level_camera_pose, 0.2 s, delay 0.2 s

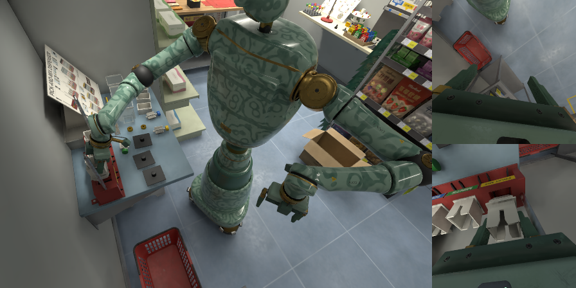R -383 730 460, -30 94 -16, 46 0 -89, 55. L 269 655 273, 0 100 0, 92 1 -39, 110. Base. Camera 1680, 8 77 63, 99 -10 0
R404682365470594484546500411055 L567664318500600500592501461110 B500500500

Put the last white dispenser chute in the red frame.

R404688365469594484546500411045
